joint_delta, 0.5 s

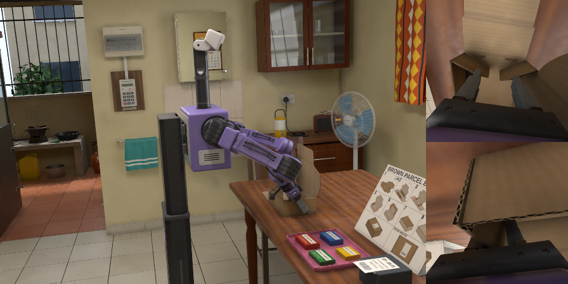R joints 61 31 80 106 -128 -90 118, 471 -69 784, 52 -5 -85, 3 100 -4, 32. L joints 63 42 96 103 -83 -99 -2, 462 140 835, 2 1 -100, 100 -8 2, 61. Torso joints 783. Base. Camera -241 -1903 1476, 16 97 -18, 98 -18 -6

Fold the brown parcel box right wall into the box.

R503504495504489492512476 L488494498481495514484499 B500500500
